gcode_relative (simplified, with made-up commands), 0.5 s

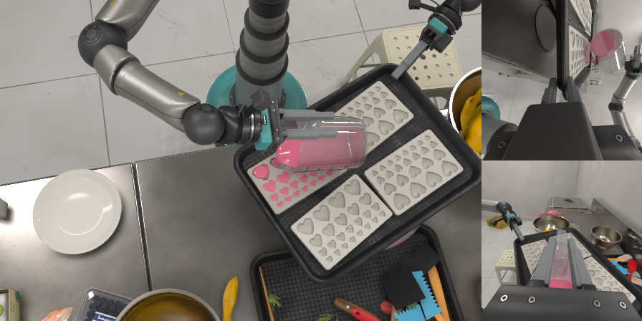R 454 -7 333, 7 97 -24, 100 -8 -2, 22. L 289 229 151, 54 -76 -37, 21 -30 93, 17. Camera 800 -256 1198, -33 9 -94, 19 98 2

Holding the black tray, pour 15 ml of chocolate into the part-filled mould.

T1 G91 G1 X-0.4 Y11.4 Z3.0 A-3.6 B0.2 C0.1 S0.3
T2 G91 G1 X0.0 Y0.0 Z0.0 A0.0 B0.0 C0.0 S13.9
